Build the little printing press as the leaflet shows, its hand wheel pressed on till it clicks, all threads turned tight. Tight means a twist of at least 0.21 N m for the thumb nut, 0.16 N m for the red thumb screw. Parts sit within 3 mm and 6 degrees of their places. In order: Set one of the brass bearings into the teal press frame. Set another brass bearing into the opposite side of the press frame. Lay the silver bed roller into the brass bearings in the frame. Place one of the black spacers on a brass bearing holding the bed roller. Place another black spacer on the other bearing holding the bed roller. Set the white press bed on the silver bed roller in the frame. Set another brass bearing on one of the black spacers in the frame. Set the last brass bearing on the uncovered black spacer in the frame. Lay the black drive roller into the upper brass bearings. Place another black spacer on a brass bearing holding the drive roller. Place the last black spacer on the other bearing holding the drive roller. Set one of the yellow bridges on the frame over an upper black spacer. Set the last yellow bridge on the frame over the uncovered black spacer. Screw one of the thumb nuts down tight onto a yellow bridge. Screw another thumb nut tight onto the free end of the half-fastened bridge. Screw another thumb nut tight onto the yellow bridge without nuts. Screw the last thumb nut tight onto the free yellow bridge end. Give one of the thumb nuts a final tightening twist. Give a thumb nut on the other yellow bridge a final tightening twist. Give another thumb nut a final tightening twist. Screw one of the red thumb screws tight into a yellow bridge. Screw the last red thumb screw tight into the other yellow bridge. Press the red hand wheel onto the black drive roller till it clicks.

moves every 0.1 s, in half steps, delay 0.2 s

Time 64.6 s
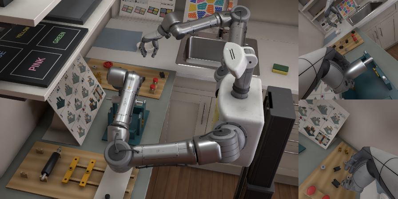C537 R523760689500600500402500520028t515529634i525573635m506572635r489574632e636703695 L496770598500600499484499401027t515469633i524426635m506425635r488424631e495755494

L504502498t501460481
Lt501460481
Lt501460481
Lt501460481
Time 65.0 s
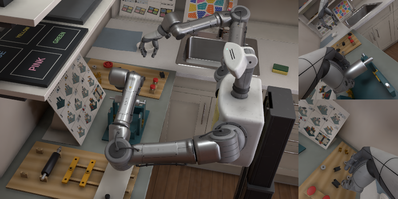C537 R522760689500600500402500520028t515529634i525573635m506572635r489574632e636703695 L498774602500600500480500402027t515469633i524426635m506425635r488424631e496758497

Lt501460481
Lt501460481
L502494497t501460481
L502496497t501460481
L502494497t501460481
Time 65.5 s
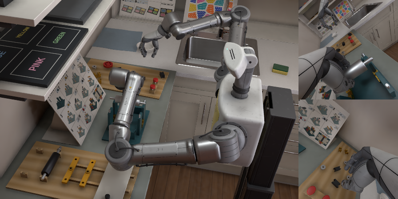C537 R523760689500600500402500520028t515529634i525573635m506572635r489574632e636703695 L498774602500600500480500402027t515469633i524426635m506425635r488424631e496758497

Lt500460481
Lt500460481
L502494497t500460481
L503502495t500460481
L503512495500502500500t500460481
